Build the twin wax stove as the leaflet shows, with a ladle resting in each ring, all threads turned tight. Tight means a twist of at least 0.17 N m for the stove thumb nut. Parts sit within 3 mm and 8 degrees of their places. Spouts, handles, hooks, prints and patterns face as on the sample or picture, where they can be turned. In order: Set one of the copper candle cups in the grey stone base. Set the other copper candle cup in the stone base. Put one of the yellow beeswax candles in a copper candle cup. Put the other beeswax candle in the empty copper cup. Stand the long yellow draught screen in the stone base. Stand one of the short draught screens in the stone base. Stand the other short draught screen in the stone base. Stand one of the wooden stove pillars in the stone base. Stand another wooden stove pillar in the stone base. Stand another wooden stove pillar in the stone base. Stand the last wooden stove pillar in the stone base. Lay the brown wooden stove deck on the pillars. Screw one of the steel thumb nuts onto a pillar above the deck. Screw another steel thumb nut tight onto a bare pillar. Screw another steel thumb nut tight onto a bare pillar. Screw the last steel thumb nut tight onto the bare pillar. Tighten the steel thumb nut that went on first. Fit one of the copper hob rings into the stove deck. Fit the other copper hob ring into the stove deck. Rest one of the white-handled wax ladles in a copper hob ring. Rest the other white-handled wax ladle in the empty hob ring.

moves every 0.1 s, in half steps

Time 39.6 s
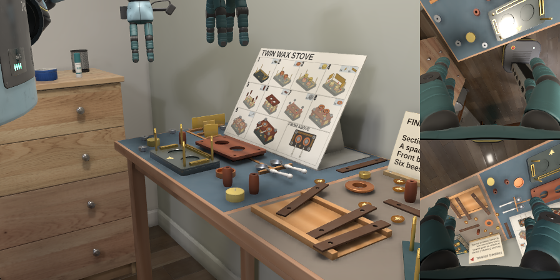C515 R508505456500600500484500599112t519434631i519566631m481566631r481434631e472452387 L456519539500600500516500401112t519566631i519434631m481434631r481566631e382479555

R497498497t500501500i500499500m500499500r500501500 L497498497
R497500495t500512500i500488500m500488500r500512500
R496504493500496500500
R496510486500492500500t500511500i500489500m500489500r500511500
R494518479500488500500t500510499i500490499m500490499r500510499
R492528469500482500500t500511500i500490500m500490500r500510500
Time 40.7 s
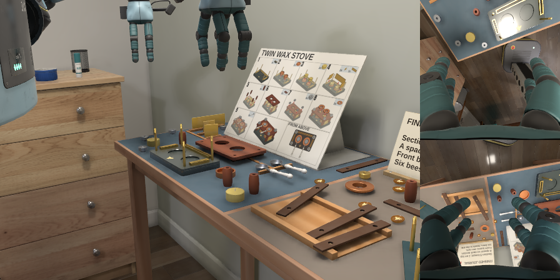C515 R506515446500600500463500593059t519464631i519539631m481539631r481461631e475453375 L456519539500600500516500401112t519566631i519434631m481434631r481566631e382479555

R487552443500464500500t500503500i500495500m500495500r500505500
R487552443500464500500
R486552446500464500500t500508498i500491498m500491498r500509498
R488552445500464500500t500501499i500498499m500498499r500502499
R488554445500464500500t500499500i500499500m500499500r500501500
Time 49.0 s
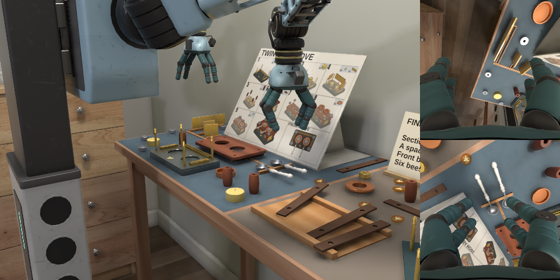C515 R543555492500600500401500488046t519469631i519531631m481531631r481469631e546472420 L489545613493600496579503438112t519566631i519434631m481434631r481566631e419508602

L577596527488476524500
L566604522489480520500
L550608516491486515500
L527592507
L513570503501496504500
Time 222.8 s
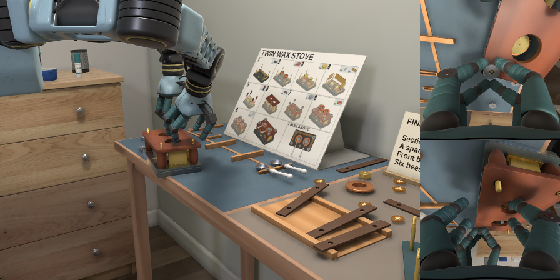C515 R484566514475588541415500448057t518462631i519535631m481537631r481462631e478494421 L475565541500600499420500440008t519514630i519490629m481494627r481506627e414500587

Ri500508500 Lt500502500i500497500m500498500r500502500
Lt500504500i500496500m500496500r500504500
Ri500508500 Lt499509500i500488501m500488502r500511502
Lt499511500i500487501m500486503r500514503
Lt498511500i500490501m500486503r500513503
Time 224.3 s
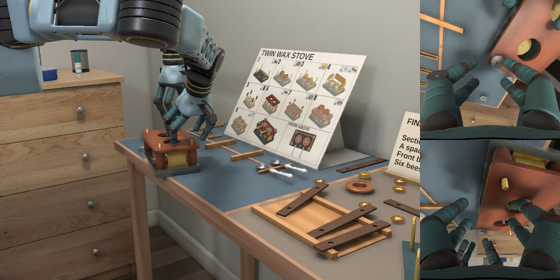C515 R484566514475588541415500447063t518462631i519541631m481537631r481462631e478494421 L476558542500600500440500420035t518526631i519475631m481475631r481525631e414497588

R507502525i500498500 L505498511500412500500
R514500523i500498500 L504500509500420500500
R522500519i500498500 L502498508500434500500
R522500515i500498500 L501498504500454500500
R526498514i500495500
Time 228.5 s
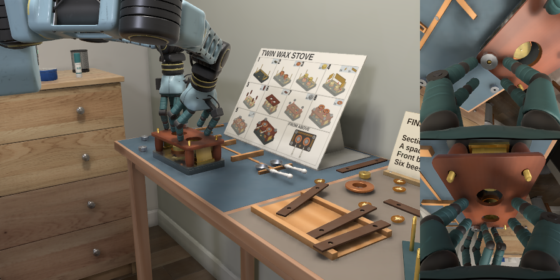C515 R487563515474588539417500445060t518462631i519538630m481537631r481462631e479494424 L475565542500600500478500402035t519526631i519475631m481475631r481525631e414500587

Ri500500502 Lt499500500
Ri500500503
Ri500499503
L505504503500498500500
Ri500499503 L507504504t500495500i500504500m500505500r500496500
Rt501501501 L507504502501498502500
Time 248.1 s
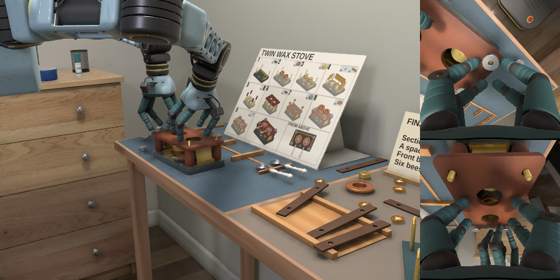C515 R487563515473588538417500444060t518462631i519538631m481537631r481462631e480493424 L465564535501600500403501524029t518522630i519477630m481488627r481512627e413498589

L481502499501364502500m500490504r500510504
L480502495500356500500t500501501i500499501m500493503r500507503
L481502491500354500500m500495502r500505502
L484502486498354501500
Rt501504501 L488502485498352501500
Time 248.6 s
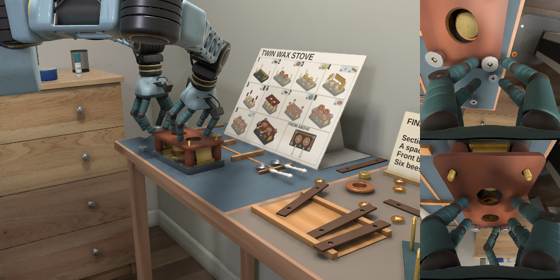C515 R487563515474589538418500443060t519462631i519538631m481537631r481462631e480493424 L461565534500600500428500430031t518523631i519476631m481478631r481522631e412498591

L491502482498352501500
L497502480500352500500
L500502477500354500500
L507502478500354500500
L511502479500354500500
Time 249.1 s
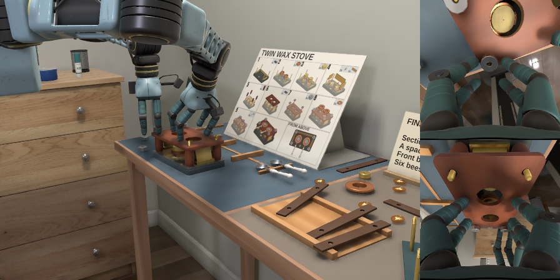C515 R487563515474589538417500444060t519462631i519538631m481537631r481462631e480493424 L460565530500600500515500401031t518523631i519476631m481477631r481523631e413500589

L516502481498354501500
L519502485498354501500e511500480
L522502490498352501500e511502480
L523502494500352500500
L524502498500354500500
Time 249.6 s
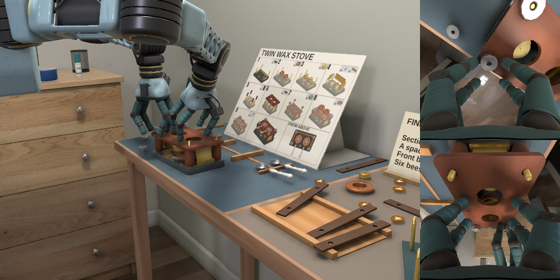C515 R487563515474589539417500444060t519462631i519538631m481537631r481462631e480494424 L463565526500600500597500475031t518523631i519476631m481477631r481523631e415501585

L526502504500354500500
Rt500504500 L525502508500354500500
Ri500492501 L522502513500354500500
L519502518500354500500
L515502519500358500500t500494500i500506500m500505500r500495500
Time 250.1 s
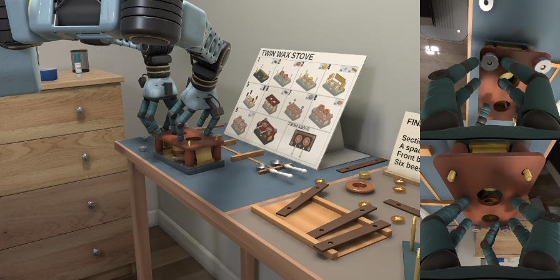C515 R487563515474588538417500444060t518462631i519538631m481537631r481462631e480494424 L468565527500600500570500571031t518523631i519476631m481477631r481523631e416502583

L513502517500378500500
L508502516498406501500t500494500m500505500
Rt501504500 L505502511498442501500t500499500i500506500m500505500r500495500
L502504506500476500500i500502499m500505500r500495500
L501504498500512500500t500495498i500507497m500505498r500495498
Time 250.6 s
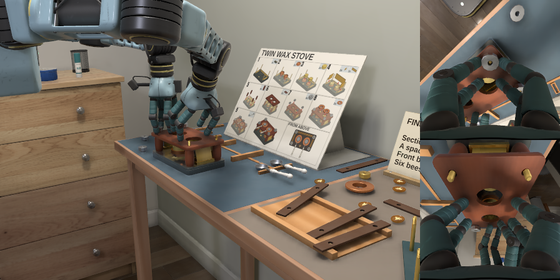C515 R487563515474588538417500444060t518462631i519538631m481537631r481462631e480494424 L469565530500600500514500599022t518519632i519481632m481483631r481516631e415504584

L500504494500546500500t500488496i500516494m500513495r500488495
L497502488500586500500t500482493i500523490m500520491r500481491
Rt501504501 L492502486500618500500t500482493i500524489m500518491r500482491
L488502485500638500500t500482493i500525489
L484502486500644500500t500483493m500511494
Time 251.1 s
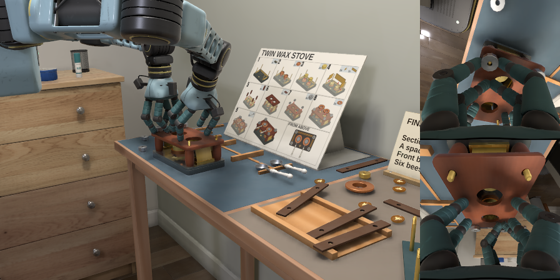C515 R487563515474588538417500444060t518462631i519538631m481537631r481462631e480494424 L468565527500600500568500574018t518517631i519483631m481495627r481506627e416503583

L481502491500646500500
L480502495500646500500
L480502501500646500500
Rt502504501 L479502506500648500500
Ri500493502 L482502511500648500500
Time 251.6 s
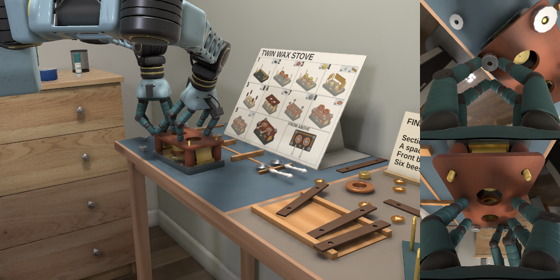C515 R487563515474588539417500444060t518462631i519538631m481537631r481462631e480494424 L464565526500600500599500488018t518517631i519482631m481495627r481506627e415501585

L483502515500648500500
Rt501505501 L486502518500648500500
L491502521500648500500
L496502524500646500500
Rt501505500 L500502525500646500500
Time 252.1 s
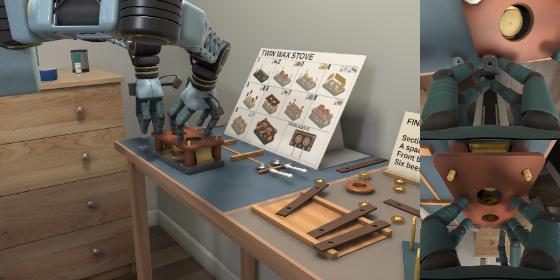C515 R487563515474589539417500444060t519462632i519538631m481537631r481462631e480494424 L459565529500600500528500404018t518516631i519482631m481495627r481506627e413500589

L507502525500648500500
L510502524500648500500
L516502523500648500500
L520502520500648500500
Ri500493501 L524502514500648500500
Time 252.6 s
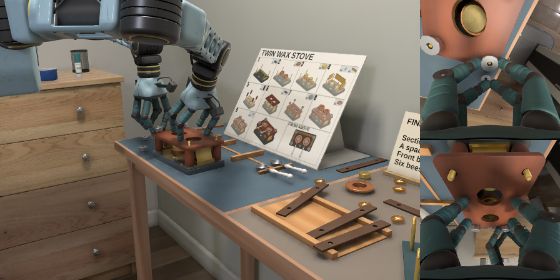C515 R487563515474589538418500443060t519462631i519538631m481537631r481462631e480494424 L460565533500600500438500422018t518517631i519482631m481495627r481506627e412498591

L526502512500648500500
L528502505500646500500
L529502501500642500500
L524502498500622500500
L519502495500596500500
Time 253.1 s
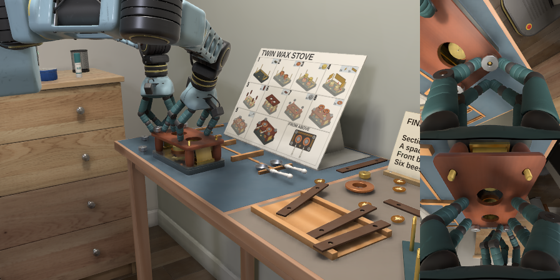C515 R487563515474589538417500443060t519462631i519538631m481537631r481462631e480494424 L465565535500600500401500515018t518517631i519483631m481495627r481506627e413498589

L514502496500558500500
Ri500492501
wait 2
Rt500504500
hold
Lt500491497i500513495m500506497r500494497
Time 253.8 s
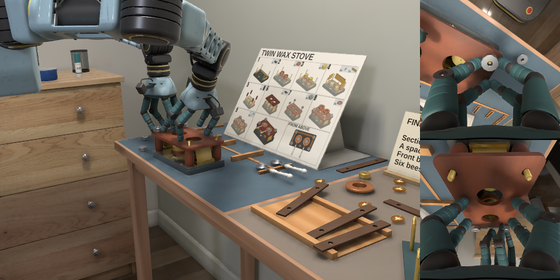C515 R487563515474589538417500444060t518462631i519538631m481537631r481462631e480494424 L466565535500600500412500547018t518517631i519483631m481495627r481506627e414498588

Lt500499500i500499500m500501500r500501500
L504500499t500502500i500498500m500498500r500502500
Lt500504500i500496500m500496500r500504500
L502498499500488500500t500506500i500494500m500489502r500509502
R494532502t501505501 L499498502500468500500t500506500m500487503r500511503
Ri500492502 L493500504500434500500t500503500i500498500m500488503r500511503
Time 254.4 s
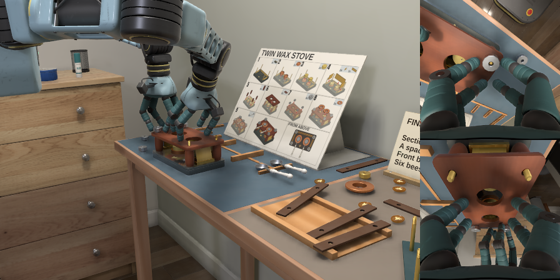C515 R487563515474588538417500444060t518462631i519538631m481537631r481462631e480494424 L466565535500600500409500542030t518523631i519477631m481486628r481514628e414498588

L487502505500400500500m500491502r500509502
L482502503500374500500t500499500r500506502
L479502499500362500500
L480502495498358501500m500498501
L481502491498358501500r500501500
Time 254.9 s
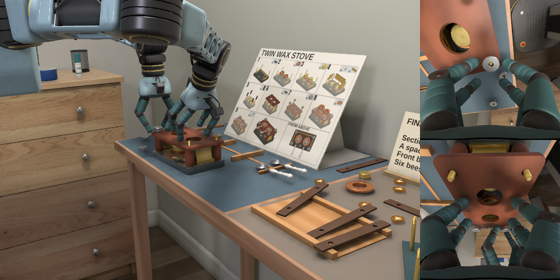C515 R487563515474588538417500444060t518462631i519538631m481537631r481462631e480494424 L462565535501600500408501460031t518524631i519477631m481478630r481523631e412498591

L484502486498358501500
L487502483498356501500
L493502481500356500500
L497502480500356500500
L503502479500356500500
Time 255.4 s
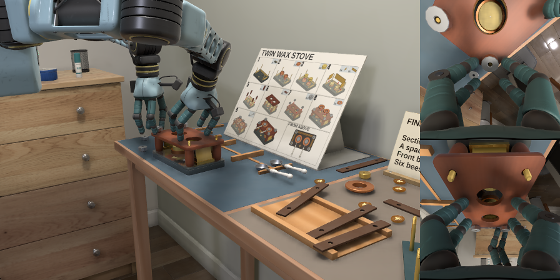C515 R487563515474588538417500444060t518462631i519538631m481537631r481462631e480494424 L460565531501600500487500401031t518524631i519477631m481477631r481523631e412499590

L507502478498356501500
L511502480498356501500e511502480
Rt502505500 L514502482498358501500
Rt502505501 L517502485500358500500
L520502491500358500500
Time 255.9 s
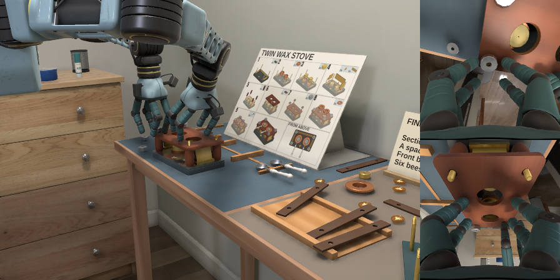C515 R487563515474588538417500444060t519462631i519538631m481537631r481462631e480493424 L461565527500600500572500430031t518524631i519477631m481477631r481523631e415500586

Ri500491501 L523502494500356500500
L524502498498356501500
L525502502498356501500
Rt501505500 L525502508500358500500
L522502513500358500500
